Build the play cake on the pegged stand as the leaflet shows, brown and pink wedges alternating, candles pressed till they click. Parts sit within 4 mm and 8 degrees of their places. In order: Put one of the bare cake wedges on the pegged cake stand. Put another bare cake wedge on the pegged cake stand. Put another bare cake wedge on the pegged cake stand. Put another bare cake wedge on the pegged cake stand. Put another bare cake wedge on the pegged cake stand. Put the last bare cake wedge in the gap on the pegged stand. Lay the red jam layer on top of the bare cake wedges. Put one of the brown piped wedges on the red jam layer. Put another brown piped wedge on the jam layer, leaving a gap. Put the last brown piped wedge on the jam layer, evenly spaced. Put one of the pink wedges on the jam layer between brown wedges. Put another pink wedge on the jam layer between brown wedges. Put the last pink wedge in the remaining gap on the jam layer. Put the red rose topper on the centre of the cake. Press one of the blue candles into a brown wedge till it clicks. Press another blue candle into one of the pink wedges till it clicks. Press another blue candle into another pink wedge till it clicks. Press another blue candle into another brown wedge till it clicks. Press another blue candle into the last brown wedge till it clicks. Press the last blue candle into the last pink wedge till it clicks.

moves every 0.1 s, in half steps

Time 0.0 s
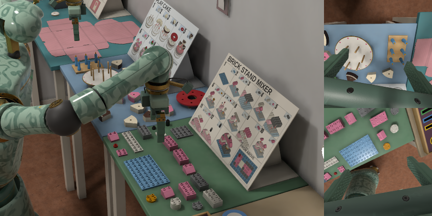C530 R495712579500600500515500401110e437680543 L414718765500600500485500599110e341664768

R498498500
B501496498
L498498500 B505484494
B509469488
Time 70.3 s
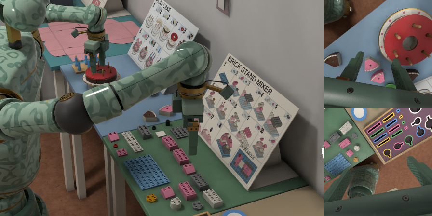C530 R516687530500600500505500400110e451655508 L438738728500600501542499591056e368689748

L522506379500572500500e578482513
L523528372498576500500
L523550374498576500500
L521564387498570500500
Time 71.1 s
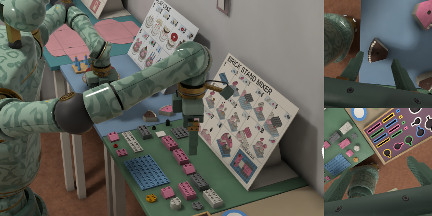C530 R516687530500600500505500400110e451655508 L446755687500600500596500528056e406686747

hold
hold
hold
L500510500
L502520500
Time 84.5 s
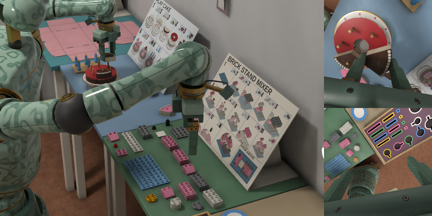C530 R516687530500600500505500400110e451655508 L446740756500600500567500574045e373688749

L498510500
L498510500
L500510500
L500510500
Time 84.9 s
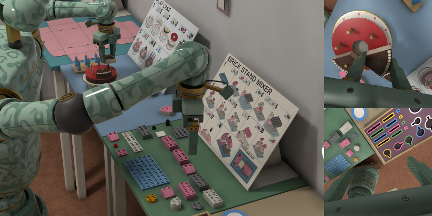C530 R516687530500600500505500400110e451655508 L445742756500600500567500574045e373688749

L500510500
L500512500
L500510500
L498510500
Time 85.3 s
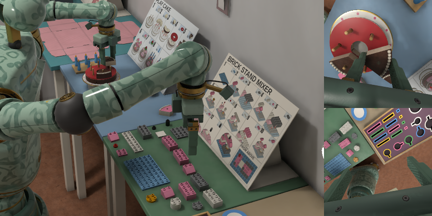C530 R516687530500600500505500400110e451655508 L446745756500600500567500574045e373688749

L500510500
L500510500
L500510500
L500510500
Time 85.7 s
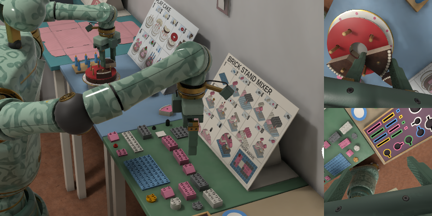C530 R516687530500600500505500400110e451655508 L446747756500600500567500574045e373688749

L500510500
L498510500
L498510500500500498511
hold
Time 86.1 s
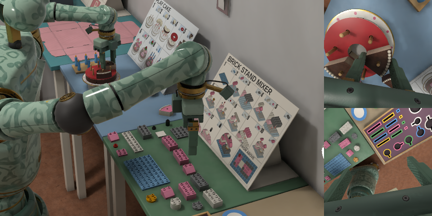C530 R516687530500600500505500400110e451655508 L446749756500600500567500574050e373688749

hold
hold
L500500500
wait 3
L500488500
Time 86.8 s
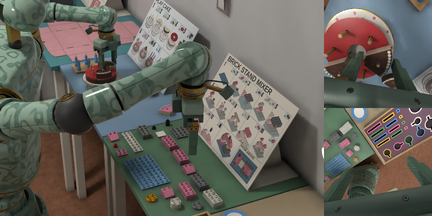C530 R516687530500600500505500400110e451655508 L446750756500600500567500574056e373688749

L500476500
L498460500
L500452500
L508462499500508502500
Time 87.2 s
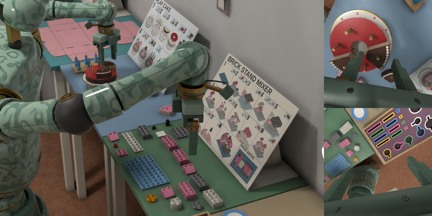C530 R516687530500600500505500400110e451655508 L446744756501600500567500574056e373688748

L518480498500518502500
L540492495500538500500
L562498493500556500500
L577502489500570500500
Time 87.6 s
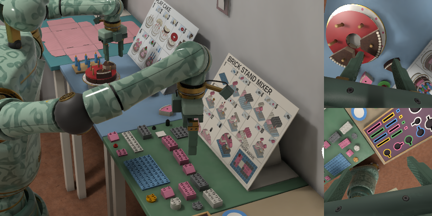C530 R516687530500600500505500400110e451655508 L452740755500600500580500560056e381686749

L583508488500576500500
L581526490502576498500
L577546491502572498500e577492491
L562560493502558498500
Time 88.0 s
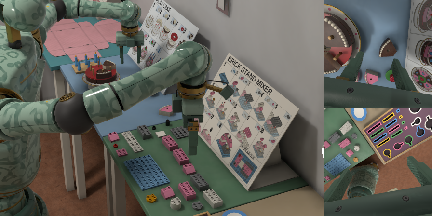C530 R516687530500600500505500400110e451655508 L471746752499600499600501504056e399685748

L544558495502540498500
L520546500502520498500
L508526501500508498500
hold
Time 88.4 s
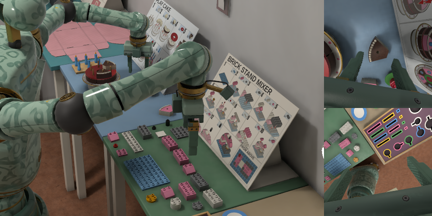C530 R516687530500600500505500400110e451655508 L477756752499600500599501484056e406686747

hold
hold
L498508500
L498520498
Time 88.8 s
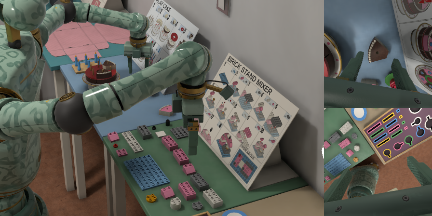C530 R516687530500600500505500400110e451655508 L477756752500600500599500484056e406686747

L498532498
L500540500
L500538500502498500500
L500532500
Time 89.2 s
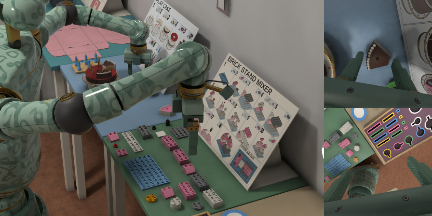C530 R516687530500600500505500400110e451655508 L477764751499600500599501485056e407688746

L498520500
L498508500500500498484
hold
L500496500
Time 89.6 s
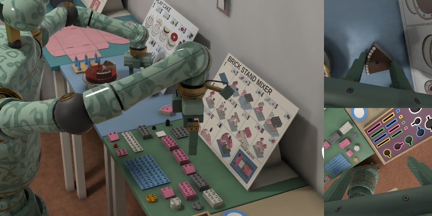C530 R516687530500600500505500400110e451655508 L477767752500600500599500485045e408689746

hold
hold
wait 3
L498490500
L498478500
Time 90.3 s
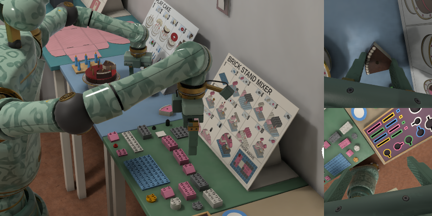C530 R516687530500600500505500400110e451655508 L477767752500600500599500485045e407689746

L498452498
L498426498
L490410499
L474406499
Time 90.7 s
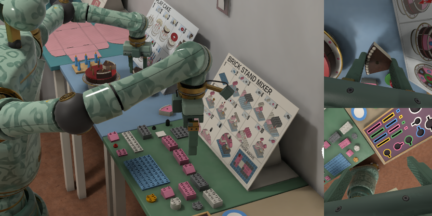C530 R516687530500600500505500400110e451655508 L476752751501600500599499485045e404686747

L445414496498502502500
L417428496498504502500
L395454496498504502500
L383480496498504502500e389520501
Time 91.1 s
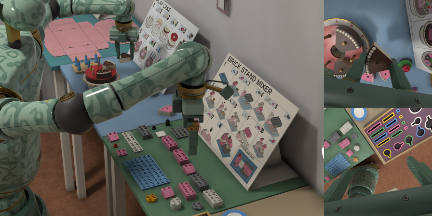C530 R516687530500600500505500400110e451655508 L461737751501600500599499483045e387685750

Re500504498 L378496494498504502500e384532492
L380502494498504502500e387536481
L393508495498504502500
L409514497
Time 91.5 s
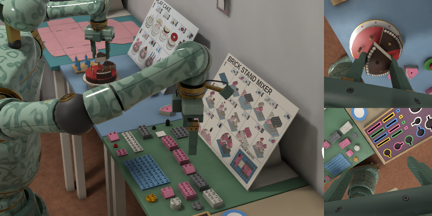C530 R516687530500600500505500400110e451655508 L439737750501600500598499481045e364691746

L441514497498502502500
L468510498
hold
hold
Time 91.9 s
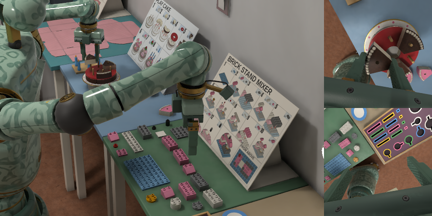C530 R516687530500600500505500400110e451655508 L429739750500600500598500480045e356693744

L498500500
hold
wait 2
L500500500
L498504500
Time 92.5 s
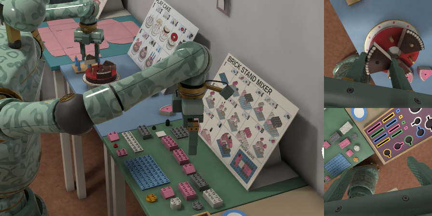C530 R516687530500600500505500400110e451655508 L428739750500600500598500480045e356693744

L498506500
L498508500
L500510500
L500510500
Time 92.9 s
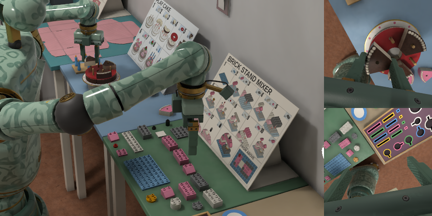C530 R516687530500600500505500400110e451655508 L428741750500600499598500480045e356693743

L500510500
L498510500
L498510500
L498508500
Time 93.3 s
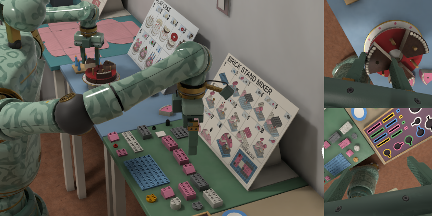C530 R516687530500600500505500400110e451655508 L428744750500600500598500480045e356694743

L498510500e496510498
L498510500
L500510500502500500500
L500510500
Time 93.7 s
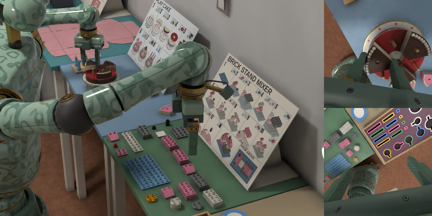C530 R516687530500600500505500400110e451655508 L428746751500600500598500480045e356695743

L498510498
L498510500
L500510500
L500510500
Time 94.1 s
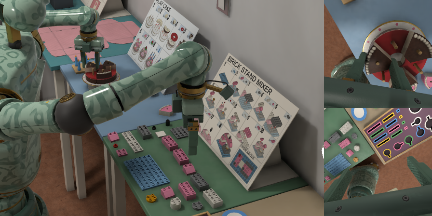C530 R516687530500600500505500400110e451655508 L428748750500600500598500480045e356695743

L498506500500500500511
L498502500
hold
hold
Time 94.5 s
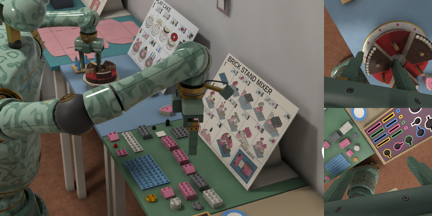C530 R516687530500600500505500400110e451655508 L428749751500600500598500480056e355696743

hold
hold
L500488498
L500474498
L500456500e504496502
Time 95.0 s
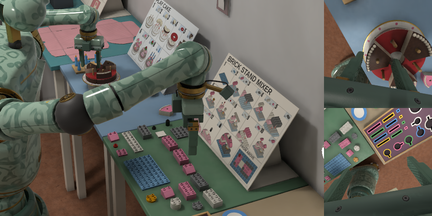C530 R516687530500600500505500400110e451655508 L428746750500600500598500480056e355695743

L502444500
L513456492500494500500
L530478480500486500500
L558492463500474502500
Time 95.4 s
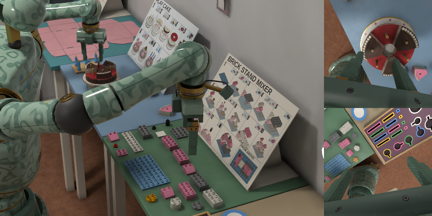C530 R516687530500600500505500400110e451655508 L433738748500600500599500487056e359692745

L584496446500462502500
L601502436500456500500
L607508431500454498500
L609526431500452498500
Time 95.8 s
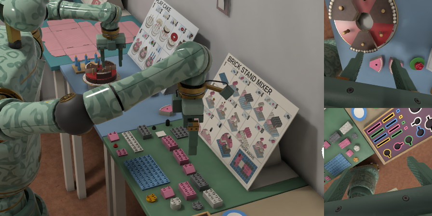C530 R516687530500600500505500400110e451655508 L454740734500600500598500519056e380686749

L607548433500452500500
L592566443500458500500
L573568455500468498500e585498486
L543550473500482496500
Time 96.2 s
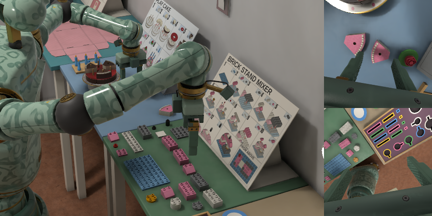C530 R516687530500600500505500400110e451655508 L472753722499600500589501545056e403685747

L519526490500492496500
L504512498
hold
hold
hold
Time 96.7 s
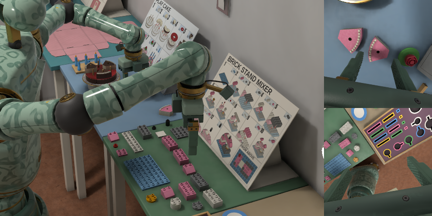C530 R516687530500600500505500400110e451655508 L473756721500600500589500546056e406686747

L498508502
L498520502
L498532502
L500538502
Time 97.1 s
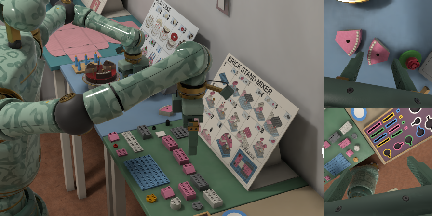C530 R516687530500600500505500400110e451655508 L473760722500600500589500547056e407687747

L500540500
L500534500
L498520500
L498506500500500500484
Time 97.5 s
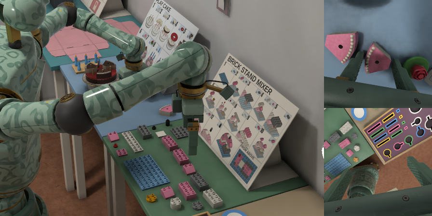C530 R516687530500600500505500400110e451655508 L473767722500600500589500546056e408689746

hold
hold
L500498500
hold
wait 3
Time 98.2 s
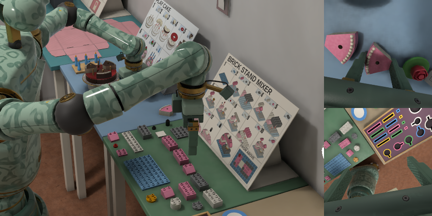C530 R516687530500600500505500400110e451655508 L473767722500600500589500546045e408689746

L498488500
L498472500
L498444500
L494418503500498500500
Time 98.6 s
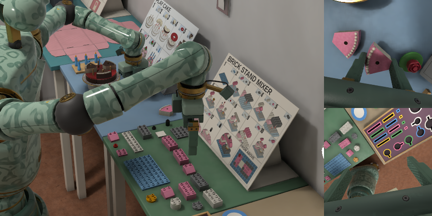C530 R516687530500600500505500400110e451655508 L473759722500600500589500547045e407687747

L475400509500494500500
L450398520500488500500
L419414534500482502500
L397438545500476502500
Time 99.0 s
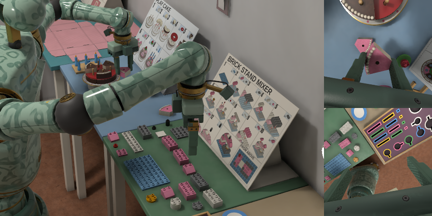C530 R516687530500600500505500400110e451655508 L464741726501600500585499553045e394684749

L383466550500472502500
L381490552498472502500e376526493
L391506547498474502500e385530482
L408512539498476502500e405528477
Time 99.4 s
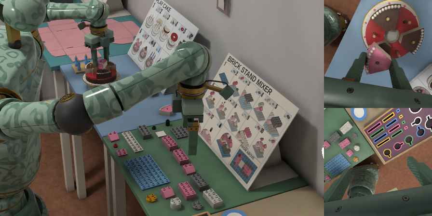C530 R516687530500600500505500400110e451655508 L438737738501600500571499570045e368689748

L437512528500484502500e439518481
L464510516500492502500
L485506506
hold
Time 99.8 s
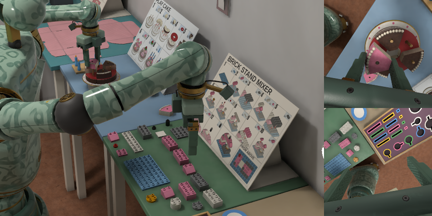C530 R516687530500600500505500400110e451655508 L431739741500600500567500574045e359692745

hold
hold
L500502500
L500506500
L500508500
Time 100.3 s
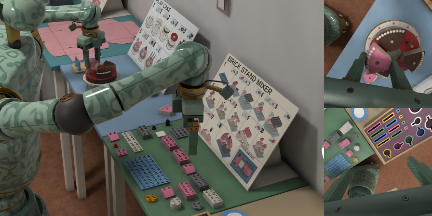C530 R516687530500600500505500400110e451655508 L431740741500600500567500574045e359692745

L500508500
L500510500
L500510500
L500510498
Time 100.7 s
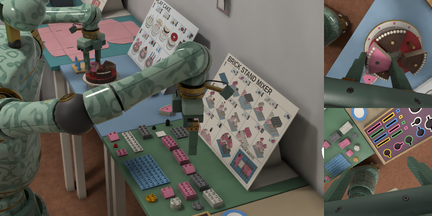C530 R516687530500600500505500400110e451655508 L432742741500600500567500574045e359692745

L500510498
L498510498
L498510500
L500508500
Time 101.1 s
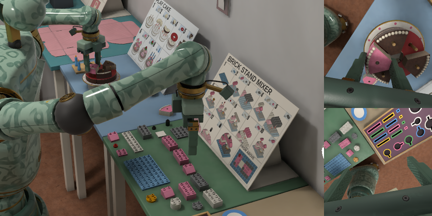C530 R516687530500600500505500400110e451655508 L432745741500600500567500574045e359693745

L500508500
L500510500
L498510500
L498510500
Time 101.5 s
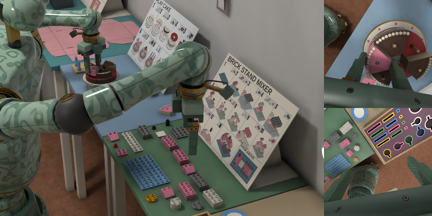C530 R516687530500600500505500400110e451655508 L432747741500600500567500574045e359693745

L498510498
L500510500
L500510500
L500506500500500500511
